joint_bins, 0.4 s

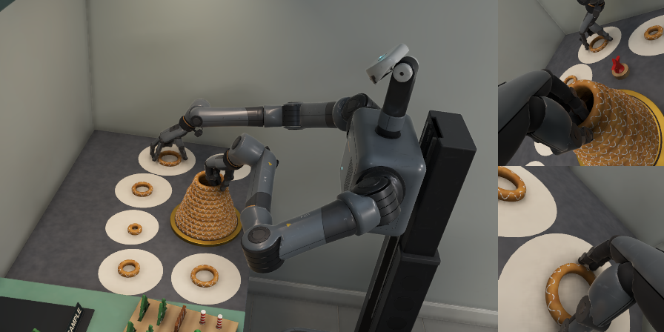R joints 40 47 -33 53 66 -45 -11, 707 -436 16, -1 0 -100, 98 18 -1, 96, tips 16 -12 122, 29 102 125, 6 106 124, -13 40 66. L joints 61 38 -69 121 41 -72 55, 484 -90 179, 0 0 -100, -77 64 0, 9, tips 16 -34 124, 25 -60 125, 6 -59 125, -13 -42 57. Torso joints 670. Base. Camera 385 1317 1233, 1 -82 -57, -99 -9 11

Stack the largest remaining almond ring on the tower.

128 128 128 128 128 128 128 191 128 131 128 127 128 127 128 124 128 128 128 128 128 128 128 128 128 128 128 39 127 143 132 129 120 130 128 121 131 128 129 128 128 128 128 128
